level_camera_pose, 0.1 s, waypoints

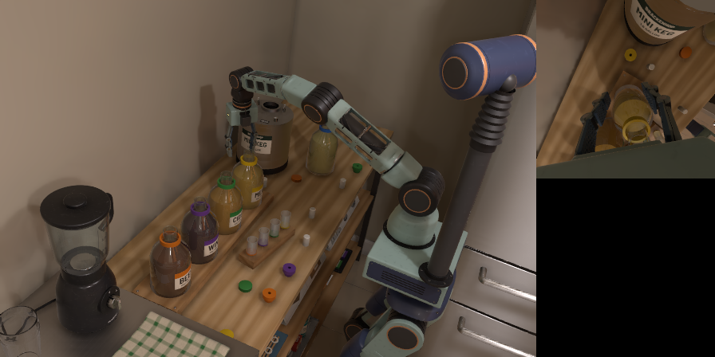R 0 1024 1674, 4 99 9, 93 -7 35, 70. Base. Camera 1219, 5 56 82, 100 -9 0
R500756669504599509593493535070 B500500500

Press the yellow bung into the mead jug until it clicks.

R502763674506599514599492513070
